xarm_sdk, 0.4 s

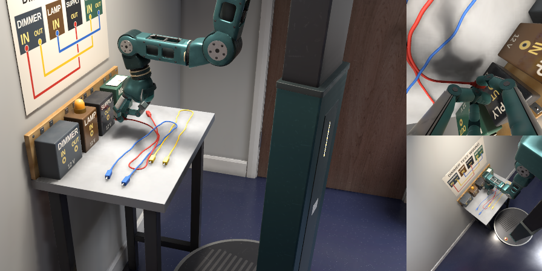R 423 71 51, 41 12 -90, 87 25 43, 17, tips 0 23 124, 12 7 149, -12 7 149. Base. Camera -400 1049 672, 43 -77 -47, -87 -50 3
arm.set_servo_cartesian([423.1, 70.9, 50.9, 154.5, 0.1, 105.9])
arm.set_gripper_position(95)
arm.move_thumb(0.0, 22.6, 123.8)
arm.move_index(11.7, 6.8, 149.3)
arm.move_middle(-11.8, 6.8, 149.0)
base.move(0.0, 0.0, 0.0)

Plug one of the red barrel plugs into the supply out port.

arm.set_servo_cartesian([428.8, 73.4, 48.8, 154.6, -0.3, 106.1])
arm.set_gripper_position(10)
arm.move_thumb(0.0, 22.5, 123.9)
arm.move_index(-4.9, -3.0, 138.4)
arm.move_middle(4.8, -3.0, 138.1)
